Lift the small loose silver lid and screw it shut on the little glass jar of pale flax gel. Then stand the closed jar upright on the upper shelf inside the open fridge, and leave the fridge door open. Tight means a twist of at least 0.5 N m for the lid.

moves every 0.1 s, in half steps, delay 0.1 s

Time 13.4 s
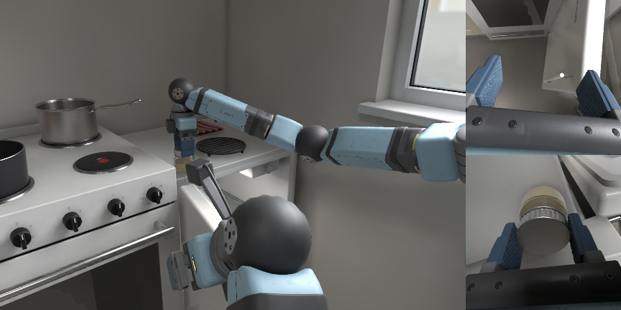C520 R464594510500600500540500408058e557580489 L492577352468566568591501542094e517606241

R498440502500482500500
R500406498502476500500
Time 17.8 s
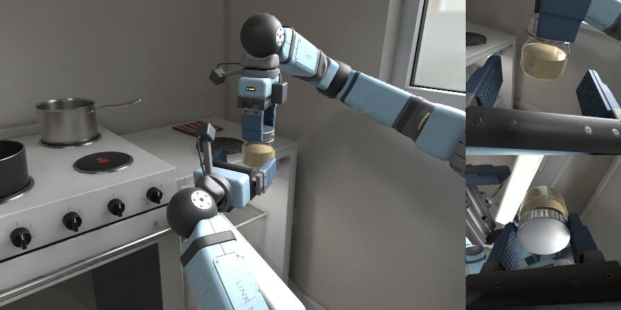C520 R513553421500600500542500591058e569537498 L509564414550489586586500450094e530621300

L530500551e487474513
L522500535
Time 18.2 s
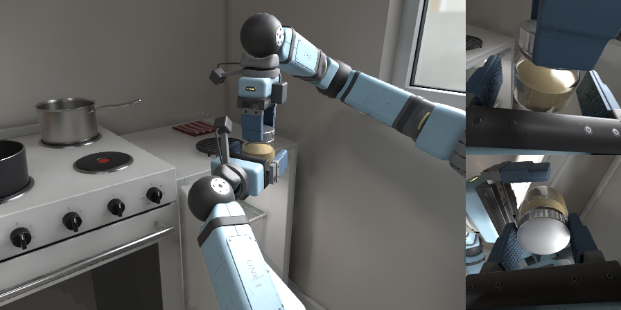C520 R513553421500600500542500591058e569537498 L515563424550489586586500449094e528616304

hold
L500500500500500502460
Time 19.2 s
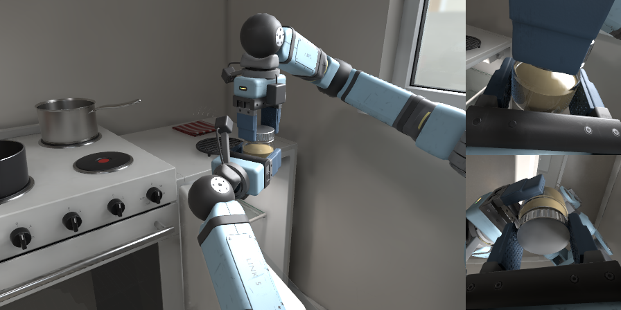C520 R513553421500600500575500566058e569536498 L515564424552489585585500448065e528616304

R500498500500580500500e508484500
R500498500500560500500
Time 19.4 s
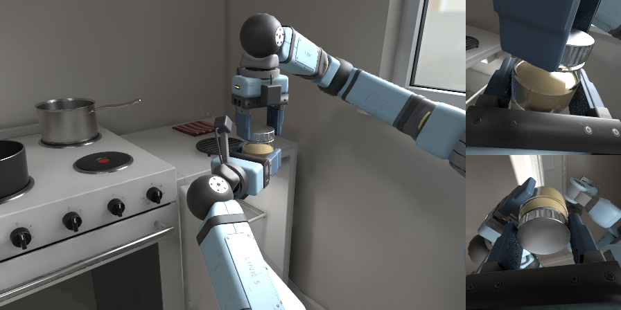C520 R513553421500600500592500539058e570536498 L515564424552489585585500447064e528616305

R500498502500538500500
R500500502500524500500 L496500502
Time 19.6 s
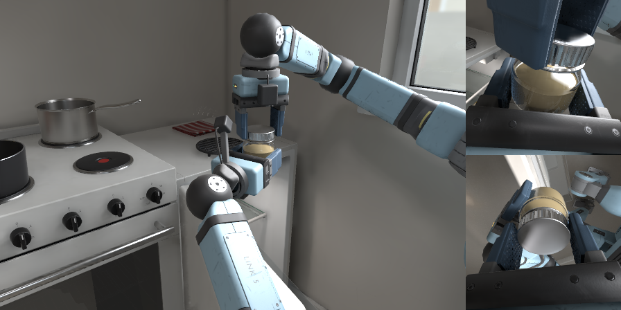C520 R513553421500600500597500524059e570534498 L515564424554489584584501446064e528615305

R500500498
hold
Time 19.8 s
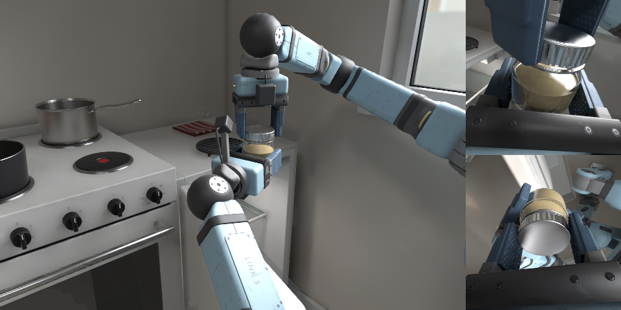C520 R513553421500600500598500520059e571534498 L515564424553489584585501447064e528616305

hold
hold
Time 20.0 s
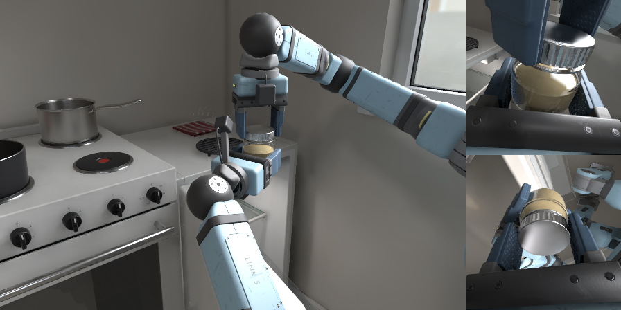C520 R513553421500600501598499520058e570534498 L515564424553489584585501447064e528616305

R502500498498500500517
hold
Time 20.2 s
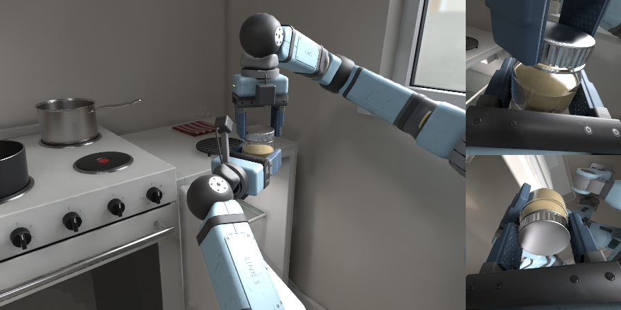C520 R513553421500600501598499520058e570534498 L515564424553489584585501447064e528616305

hold
R500500500
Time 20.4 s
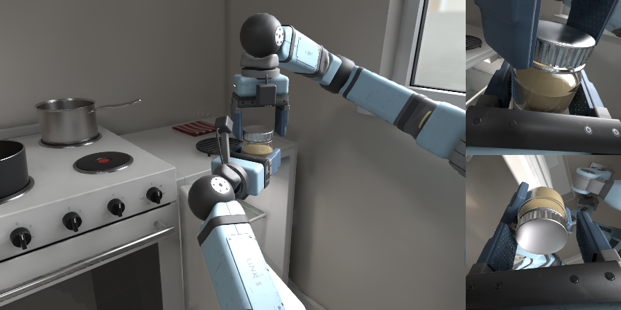C520 R513553421500600500598500521075e571534498 L515564424550489586586500449064e528616304

R500500502504500502500
R498502502512494507500
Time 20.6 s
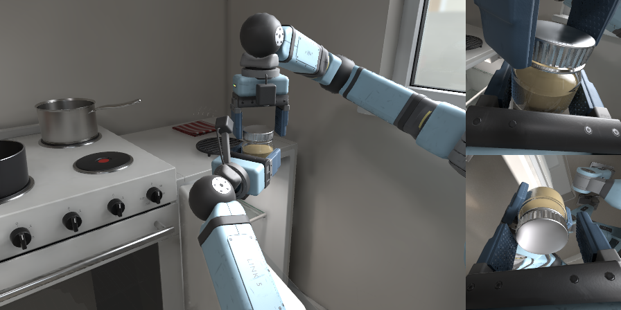C520 R513553421500600500598500520075e571534498 L515564424550489586586500450064e528616304

R498500502518488511500
R498500504523484515500e498482494
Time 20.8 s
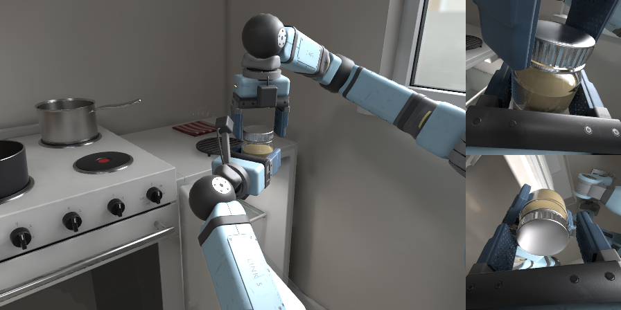C520 R513553421497600506597502523075e570533497 L515564424550489586586500450064e528616304

R498500504525482515500e504466492
R496500504525480515500e506462490
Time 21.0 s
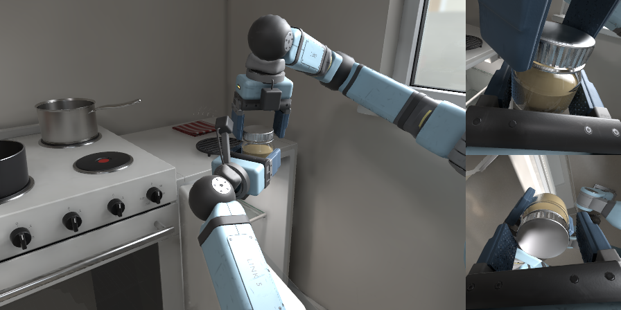C520 R512553422490598514595505530075e570532497 L515564424550489586586500450064e528616304

R496498504525480515500e508462490
R498498504525482515500
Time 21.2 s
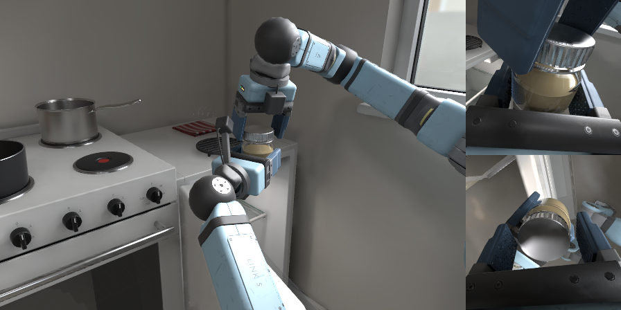C520 R512553422483596523592507538075e571527496 L515564424550489586586500450064e528616304

R498498504525482515500e506472492
R496500504525482515500e510464490
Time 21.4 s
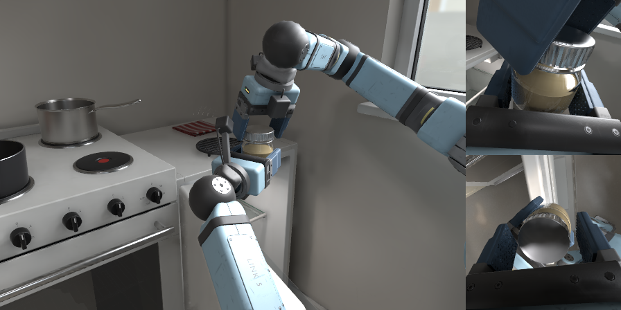C520 R512553423476592531589508545075e571524495 L515564424550489586586500450064e528616304

R496498504525482515500
R498498502525482515500e504480494
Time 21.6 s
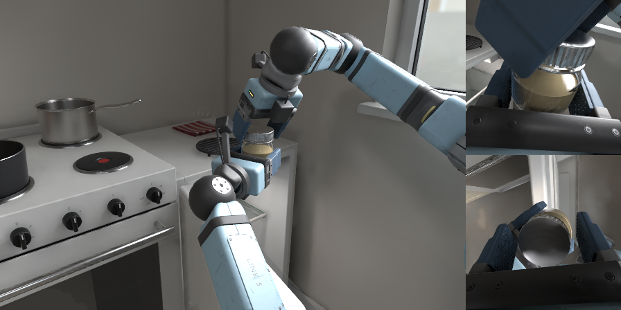C520 R511553423468587537585509552075e572520494 L515564424550489586586500450064e528616304

R496498504525482515500
R496496502525482515500
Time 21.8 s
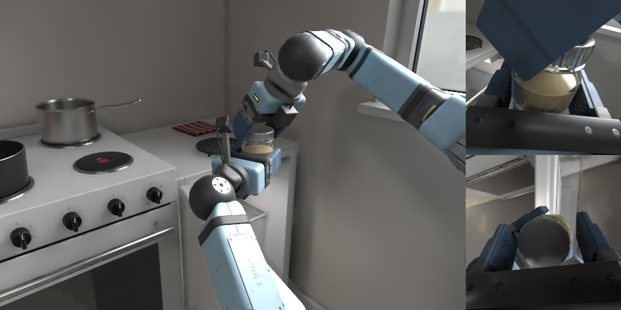C520 R511553423461581543581508558075e573518493 L515564424550489586586500450064e528616304

R498498502525482515500
R498498502527482515500
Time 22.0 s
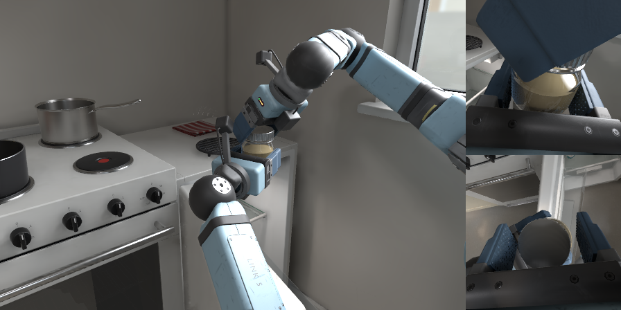C520 R510552424453574548576507564075e573517493 L515564424550489586586500450064e528616304

R496496502525482515500
R496496500521484513500
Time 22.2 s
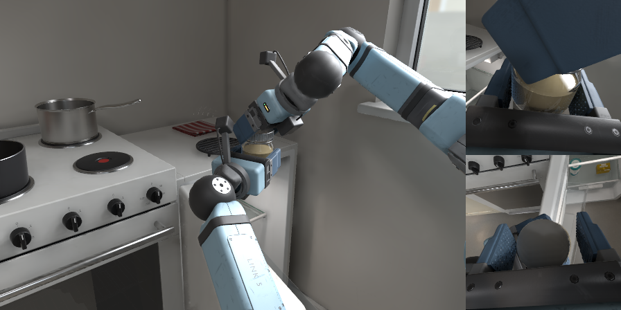C520 R510552424445566552571504570075e573517493 L515564424550489586586500450064e528616304

R498498500518488511500
R498500500514490509500
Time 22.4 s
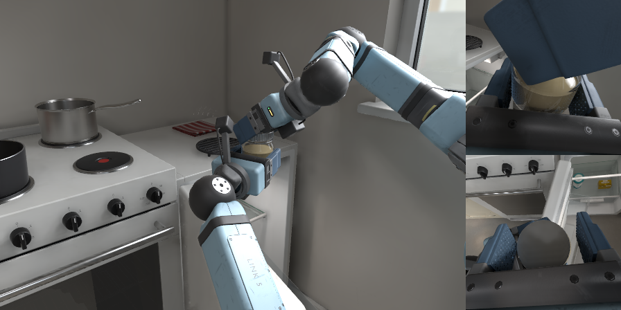C520 R509552424439559553567502574075e573516493 L515564424550489586586500450064e528616304

R500500500508494504500
hold
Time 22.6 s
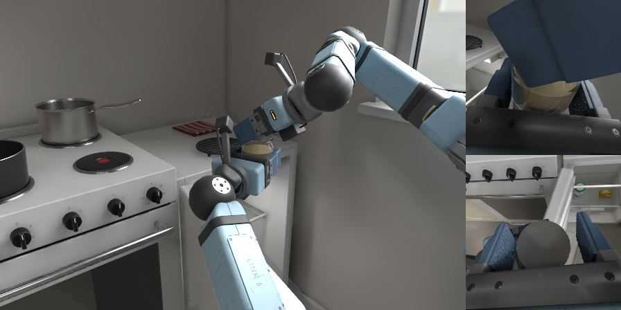C520 R509552424436555554564500577075e573516493 L515564424550489586586500450064e528616304

hold
R500500500500500500460
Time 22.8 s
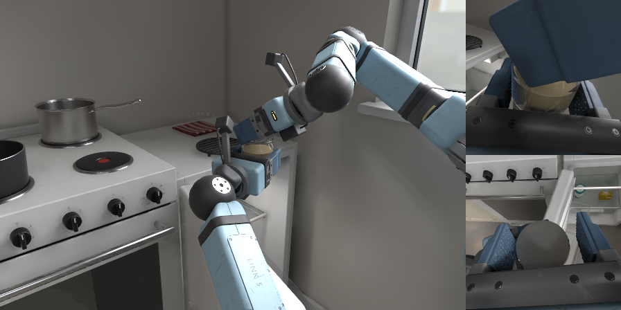C520 R509552424436555554564500577075e573516493 L515564424550489586586500450064e528616304

R500500500500500500460
R500500500500500500460
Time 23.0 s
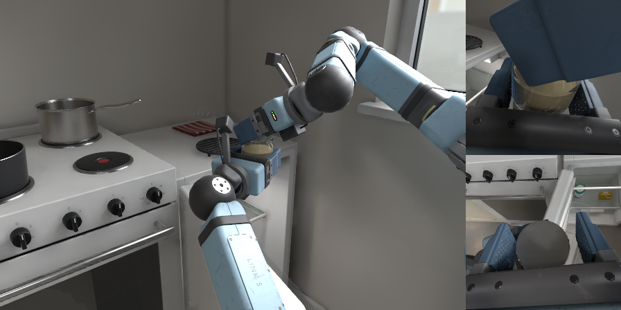C520 R509552424436555554564500577063e573516493 L515564424550489586586500450064e528616304

R500500500500500500460
R500500500500500500490
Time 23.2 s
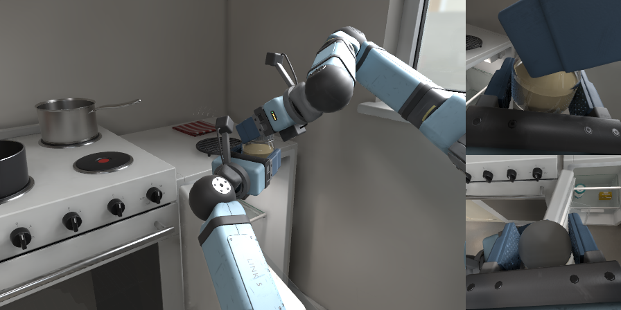C520 R509552424436555554564500577058e573516493 L515564424550489586586500450064e528616304

R500500500500500500490
R500500500500500500490
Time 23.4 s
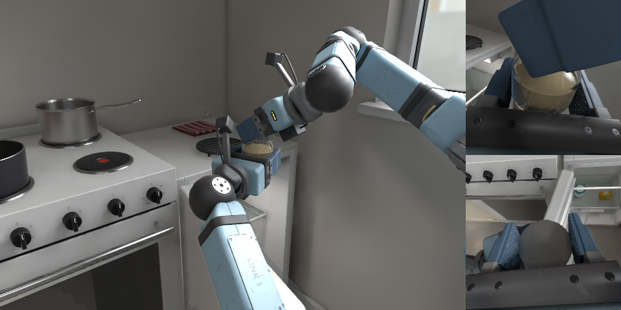C520 R509552424436555554564500577058e573516493 L515564424550489586586500450064e528616304

hold
hold
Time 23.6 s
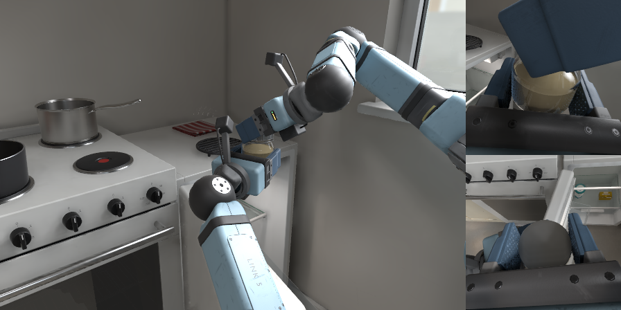C520 R509552424436555554564500577058e573516493 L515564424550489586586500450064e528616304

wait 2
L500498500500500500530
hold
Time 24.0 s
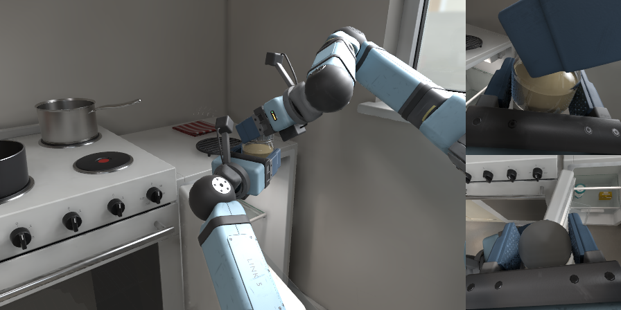C520 R509552424436555554564500577058e573516493 L515564424550489586586500450064e528616304

hold
hold
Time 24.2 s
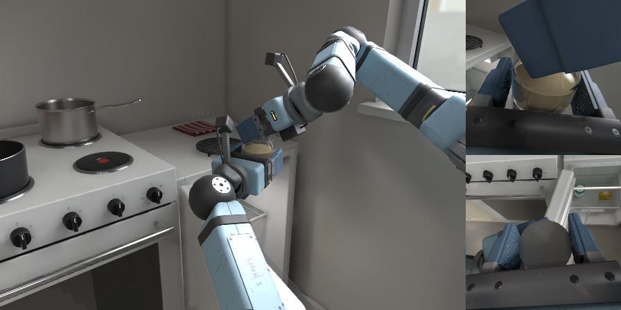C520 R509552424436555554564500577058e573516493 L515563424550489586586500450083e528616304

hold
hold
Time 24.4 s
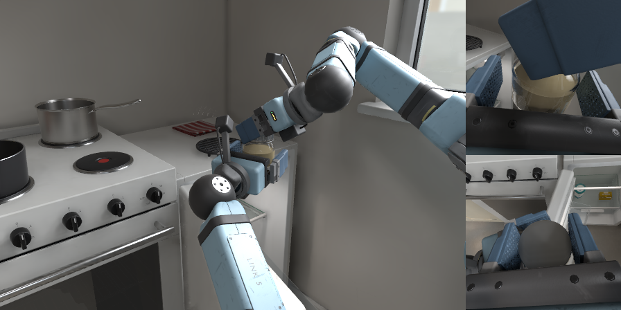C520 R509552424436555554564500577058e573516493 L515563424550489586586500450094e528616304

L493500486
L478500461
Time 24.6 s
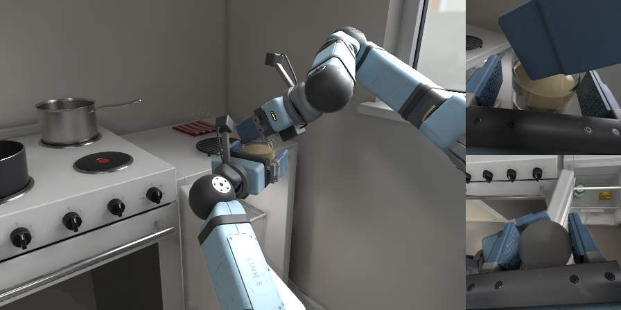C520 R509552424436555554564500577058e573516493 L515563424550489586586500450094e528616304

L461494436
L453482422
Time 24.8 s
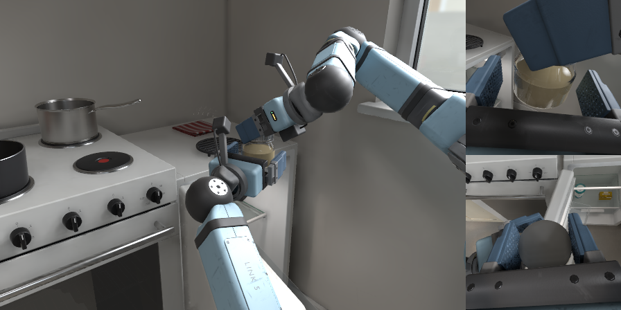C520 R509552424436555554564500577058e573516493 L513563420550489586586500450094e527617301

R501506514500504500500 L455464424
R504518540500510500500e523514519 L463448438
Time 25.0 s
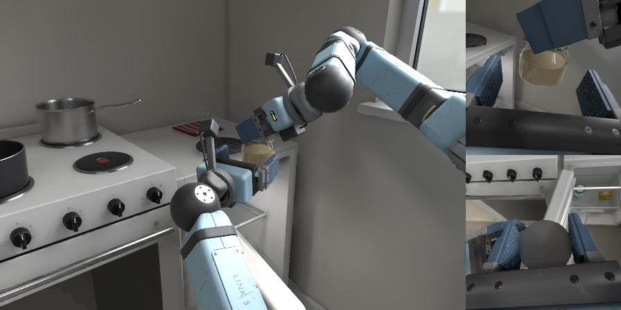C520 R509552424436555554564500577058e573516493 L507562412550489586586500450094e525617295

R507530566500516500500e537526532 L474448457
R510536585500522500500e544540538 L483458471
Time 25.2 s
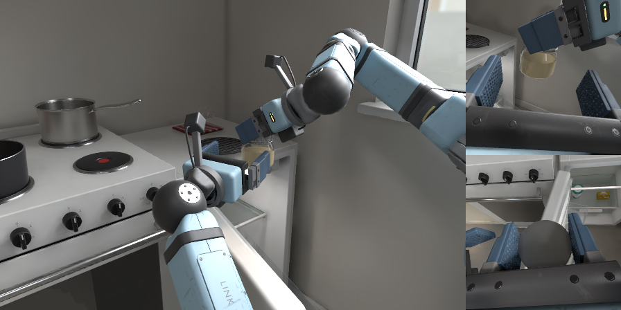C520 R509554428438555556567500574058e575518495 L503556404550489586586500450094e522614291

R512542595500524500500e550548538 L491472484
R510544595500526500500e550550538 L496488494
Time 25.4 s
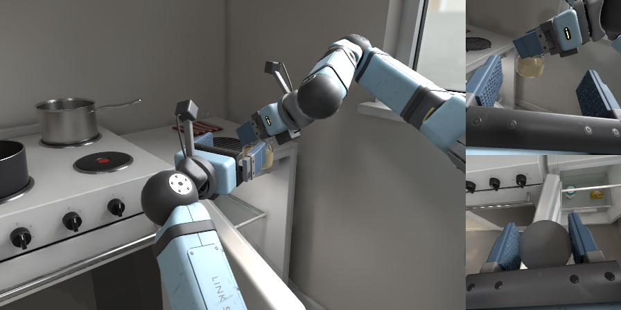C520 R510558437442555561572500569058e580522499 L501551401550489586586500450094e520612289

R510544593500526500500e547548532
R510546591500526500500e545544526
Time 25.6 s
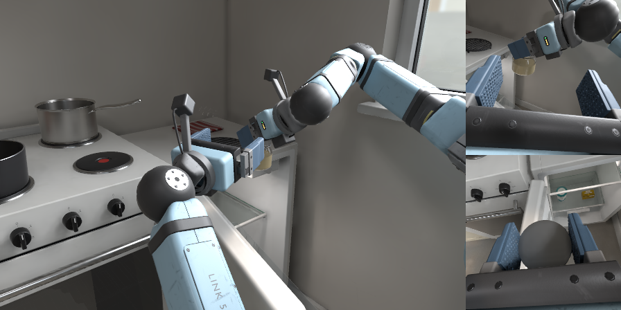C520 R511563448448555566579500562058e586528503 L501550400550489586586500450094e519611289

R508550590500528500500e539544522
R508554588500528500500e535540518
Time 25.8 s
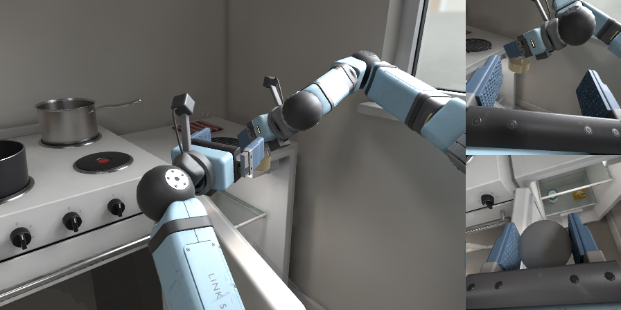C520 R512568458455555571584500554058e591533506 L501550400550489586586500450094e519611289

R506558584500530500500e529534515
R506562580500530500500e522530511 L500500498
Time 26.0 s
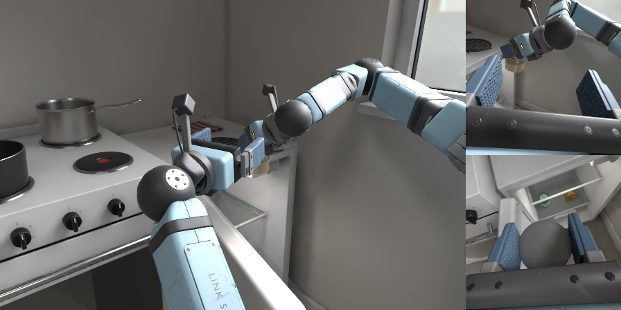C520 R513574468463555575590500544058e595538509 L501550400550489586586500450094e519611289

R505564578500530500500e514526507
R505566576500532500500e506520504
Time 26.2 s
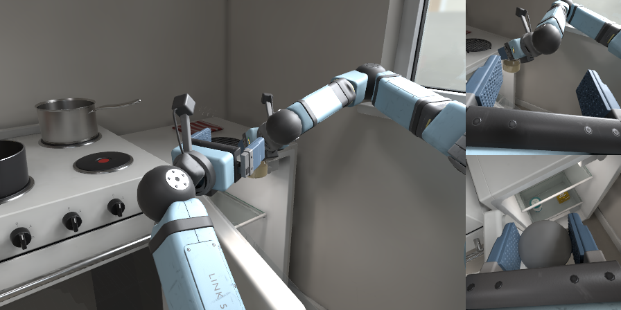C520 R514581477472555579594500533058e598541510 L501550400550489586586500450094e519611289

R505570572500534500500
R503574568500534500500
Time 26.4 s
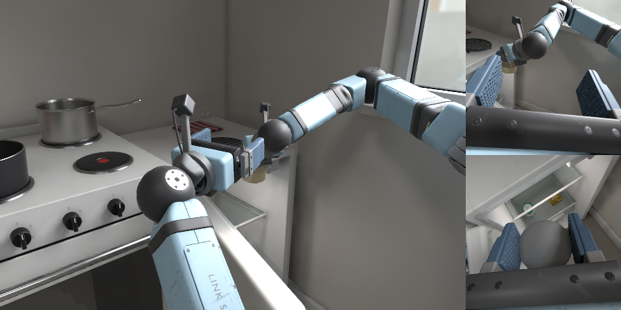C520 R514589486482555582598500522058e599544510 L501550400550489586586500450094e519611289

R501576564500532500500
R501578560500532500500
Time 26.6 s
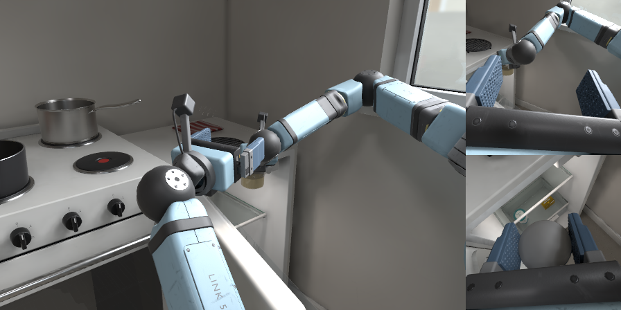C520 R515597494493555584600500508058e597546510 L501550400550489586586500450094e519611289

R500576554500532500500e466510493
R498570548500530500500e466508493
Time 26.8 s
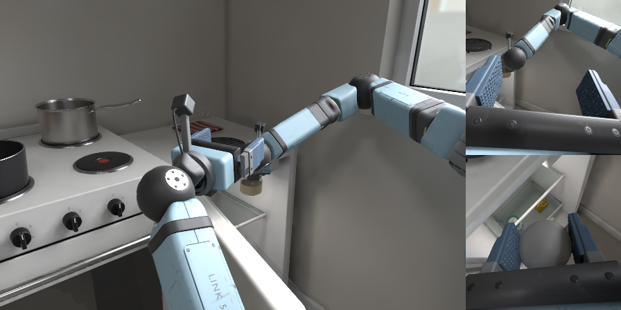C520 R515606501504554584600500496058e595548510 L501550400550489586586500450094e519611289

R498556538500524500500e470512493
R501542526500518500500e476508493
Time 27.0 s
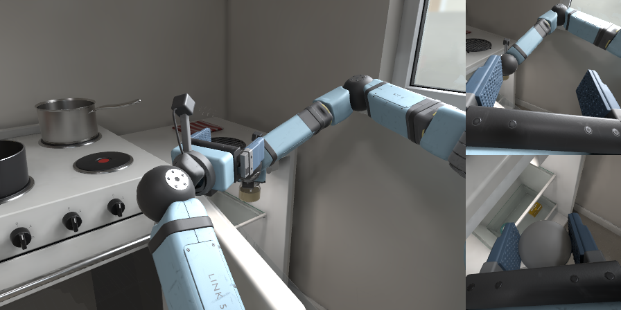C520 R515614507514554583599500484058e591549509 L500550400550489586586500450094e519611289

R499524514498510500500
hold
